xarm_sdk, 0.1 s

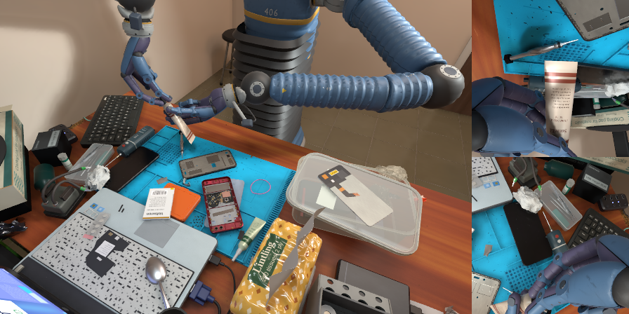R 804 -1 174, -11 54 -84, 45 -72 -52, 4, tips 15 28 144, 24 47 143, 6 47 141, -9 34 60. L 804 20 139, 80 -55 23, 18 58 79, 20, tips 15 -20 145, 23 -58 140, 7 -52 143, -9 -36 58. Camera 1224 435 521, -64 -34 -69, -48 88 1
right.set_servo_cartesian([804.2, -1.1, 174.1, -148.0, -9.5, 26.3])
right.set_gripper_position(31)
right.move_thumb(15.2, 27.8, 144.4)
right.move_index(24.5, 47.4, 142.5)
right.move_middle(6.0, 46.6, 140.9)
right.move_ring(-8.6, 34.5, 60.5)
left.set_servo_cartesian([804.1, 19.6, 139.1, 74.0, 34.6, 46.1])
left.set_gripper_position(145)
left.move_thumb(15.3, -20.2, 145.4)
left.move_index(23.4, -57.5, 140.2)
left.move_middle(6.8, -52.5, 143.3)
left.move_ring(-8.9, -35.9, 57.9)

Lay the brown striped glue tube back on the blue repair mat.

right.set_servo_cartesian([803.6, -1.7, 174.1, -155.1, -22.8, 51.1])
right.set_gripper_position(0)
right.move_thumb(14.7, 35.3, 144.4)
right.move_index(22.4, 41.8, 140.5)
right.move_middle(6.0, 44.9, 140.6)
right.move_ring(-8.6, 35.0, 59.7)
left.set_servo_cartesian([803.5, 19.2, 139.8, 73.9, 34.7, 46.1])
left.set_gripper_position(34)
left.move_thumb(14.7, -27.4, 145.6)
left.move_index(23.4, -57.3, 140.2)
left.move_middle(6.0, -42.5, 138.4)
left.move_ring(-8.9, -36.0, 58.0)
